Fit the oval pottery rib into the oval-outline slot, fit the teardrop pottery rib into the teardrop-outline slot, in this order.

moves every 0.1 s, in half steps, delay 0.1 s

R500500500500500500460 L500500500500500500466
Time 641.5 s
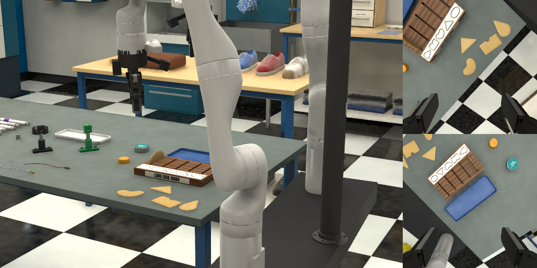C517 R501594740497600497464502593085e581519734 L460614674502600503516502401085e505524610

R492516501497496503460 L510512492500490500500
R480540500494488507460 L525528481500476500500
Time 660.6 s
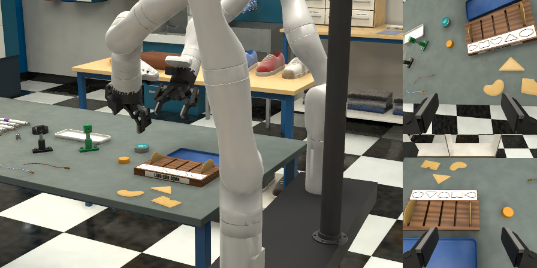C517 R478638745467573440413500549085e561531767 L455624675493582557574543448085e509520581

hold
hold
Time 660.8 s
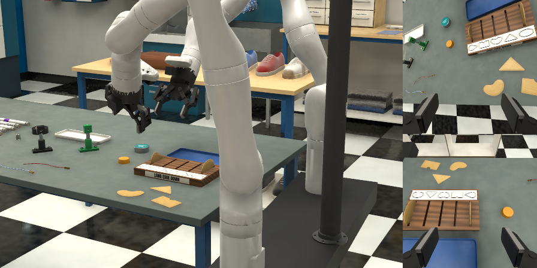C517 R478638745467573440413500549085e561531767 L455624675493582557574543448085e509520581

hold
hold
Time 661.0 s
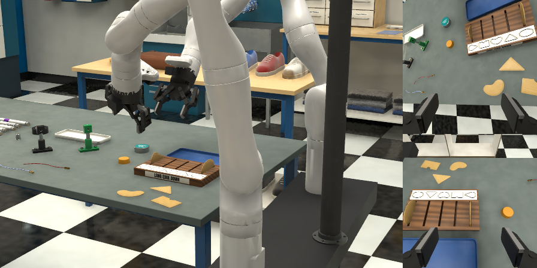C517 R478638745467573440413500549085e561531767 L455624675493582557574543448085e509520581

done
